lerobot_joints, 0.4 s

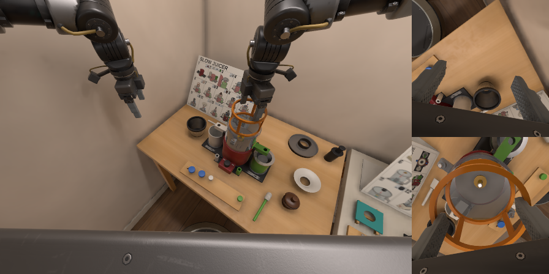R joints 123 17 -117 103 -67 27 -111, 513 -142 310, 0 1 -100, -97 -26 0, 91. L joints 120 29 -121 98 -71 24 73, 550 258 293, 1 0 -100, 99 14 0, 90. Torso joints 763. Base. Head 1 53. Camera 124 1 670, 60 1 -80, 2 -100 0
{"right_j1.pos": 122.5, "right_j2.pos": 17.2, "right_j3.pos": -116.6, "right_j4.pos": 103.4, "right_j5.pos": -66.8, "right_j6.pos": 26.6, "right_j7.pos": -110.7, "right_grip.pos": 82, "left_j1.pos": 120.2, "left_j2.pos": 29.2, "left_j3.pos": -120.9, "left_j4.pos": 97.6, "left_j5.pos": -71.3, "left_j6.pos": 23.6, "left_j7.pos": 73.4, "left_grip.pos": 81, "t1.pos": 763.0, "forward.pos": 0.0, "left.pos": 0.0, "turn_left.pos": 0.0, "pan.pos": 1.1, "tilt.pos": 53.3}

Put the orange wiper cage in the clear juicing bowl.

{"right_j1.pos": 119.8, "right_j2.pos": 16.9, "right_j3.pos": -117.4, "right_j4.pos": 104.1, "right_j5.pos": -65.8, "right_j6.pos": 23.1, "right_j7.pos": -109.7, "right_grip.pos": 87, "left_j1.pos": 120.2, "left_j2.pos": 29.1, "left_j3.pos": -120.9, "left_j4.pos": 97.6, "left_j5.pos": -71.3, "left_j6.pos": 23.6, "left_j7.pos": 73.3, "left_grip.pos": 81, "t1.pos": 763.0, "forward.pos": 0.1, "left.pos": 0.0, "turn_left.pos": 0.0, "pan.pos": 1.1, "tilt.pos": 53.3}
